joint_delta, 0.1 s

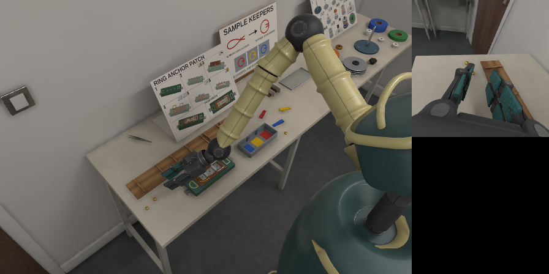R joints 119 20 34 121 -33 25 -36, 673 90 887, 40 74 -54, 88 -47 0, 36. Torso joints 627. Camera 69 470 1943, 48 -45 -75, -69 -72 0

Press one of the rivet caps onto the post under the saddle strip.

R532407500480693504452500
